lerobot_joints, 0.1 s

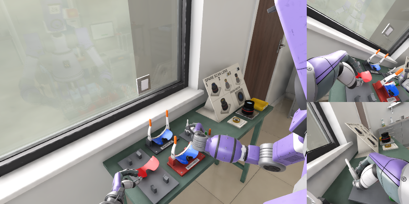R joints 31 21 -21 84 -41 -74 144, 564 -367 53, 80 -21 -56, -18 -98 11, 10, tips 15 34 124, 24 59 126, 6 59 126, -10 40 66. L joints 42 28 -23 76 97 -53 5, 536 82 116, -17 -89 -42, -98 19 0, 16, tips 15 -31 124, 23 -62 125, 6 -62 125, -10 -40 66. Torso joints 509. Base. Camera 137 398 759, 57 -64 -51, -77 -64 -6
{"right_j1.pos": 30.6, "right_j2.pos": 21.3, "right_j3.pos": -21.1, "right_j4.pos": 83.8, "right_j5.pos": -41.1, "right_j6.pos": -74.1, "right_j7.pos": 143.6, "right_grip.pos": 11, "right_thumb_x.pos": 15.3, "right_thumb_y.pos": 33.7, "right_thumb_z.pos": 124.3, "right_index_x.pos": 23.6, "right_index_y.pos": 58.7, "right_index_z.pos": 125.8, "right_middle_x.pos": 6.4, "right_middle_y.pos": 58.8, "right_middle_z.pos": 125.6, "right_ring_x.pos": -9.8, "right_ring_y.pos": 40.4, "right_ring_z.pos": 65.7, "left_j1.pos": 42.0, "left_j2.pos": 28.3, "left_j3.pos": -23.5, "left_j4.pos": 75.8, "left_j5.pos": 96.7, "left_j6.pos": -52.8, "left_j7.pos": 4.9, "left_grip.pos": 16, "left_thumb_x.pos": 14.7, "left_thumb_y.pos": -31.3, "left_thumb_z.pos": 124.2, "left_index_x.pos": 23.2, "left_index_y.pos": -62.3, "left_index_z.pos": 125.0, "left_middle_x.pos": 6.1, "left_middle_y.pos": -61.9, "left_middle_z.pos": 124.8, "left_ring_x.pos": -9.8, "left_ring_y.pos": -39.8, "left_ring_z.pos": 66.3, "t1.pos": 508.9, "forward.pos": 0.0, "left.pos": 0.0, "turn_left.pos": 0.0}

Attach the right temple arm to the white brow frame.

{"right_j1.pos": 30.6, "right_j2.pos": 21.3, "right_j3.pos": -21.1, "right_j4.pos": 83.8, "right_j5.pos": -41.1, "right_j6.pos": -74.1, "right_j7.pos": 143.6, "right_grip.pos": 1, "right_thumb_x.pos": 15.3, "right_thumb_y.pos": 37.6, "right_thumb_z.pos": 124.3, "right_index_x.pos": 23.6, "right_index_y.pos": 52.7, "right_index_z.pos": 125.8, "right_middle_x.pos": 6.4, "right_middle_y.pos": 52.7, "right_middle_z.pos": 125.7, "right_ring_x.pos": -9.8, "right_ring_y.pos": 40.5, "right_ring_z.pos": 65.2, "left_j1.pos": 42.1, "left_j2.pos": 28.4, "left_j3.pos": -23.5, "left_j4.pos": 75.9, "left_j5.pos": 96.6, "left_j6.pos": -52.8, "left_j7.pos": 5.0, "left_grip.pos": 17, "left_thumb_x.pos": 14.7, "left_thumb_y.pos": -31.4, "left_thumb_z.pos": 124.2, "left_index_x.pos": 23.2, "left_index_y.pos": -62.3, "left_index_z.pos": 125.0, "left_middle_x.pos": 6.0, "left_middle_y.pos": -61.5, "left_middle_z.pos": 124.8, "left_ring_x.pos": -9.8, "left_ring_y.pos": -39.8, "left_ring_z.pos": 65.9, "t1.pos": 508.9, "forward.pos": 0.0, "left.pos": 0.1, "turn_left.pos": 0.0}
